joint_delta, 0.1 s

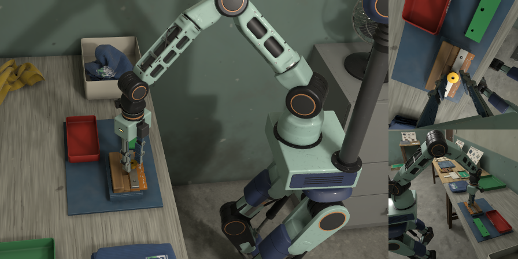R joints 30 43 40 101 -35 49 -106, 531 -4 82, -1 0 -100, -74 -68 1, 39. Torso joints 349. Base. Camera 627 1343 1365, -15 -75 -65, -99 13 8

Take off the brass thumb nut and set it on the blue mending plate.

R454480436497557484739500 B500500500
